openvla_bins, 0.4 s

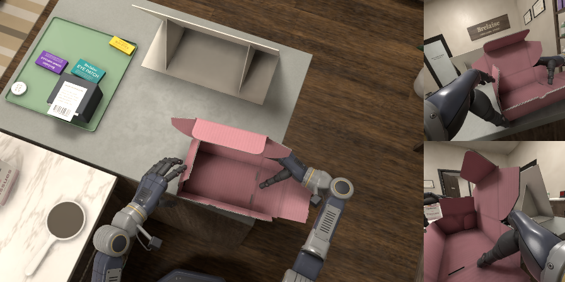R 136 75 1215, -86 15 48, -29 -93 -23, 96, tips 21 -12 123, 22 103 125, 4 107 126, -13 107 122, -28 105 102. L -94 118 1137, 53 -9 84, -22 94 25, 96, tips 15 12 123, 21 -97 127, 4 -107 125, -13 -107 122, -28 -104 102. Base. Camera 2096, 0 -34 -94

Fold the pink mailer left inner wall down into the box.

128 128 128 128 128 128 255 128 128 128 128 128 128 128 128 128 128 128 128 128 128 128 128 128 128 128 128 128 255 128 128 128 127 126 127 128 128 128 128 128 128 128 128 128 128 128 128
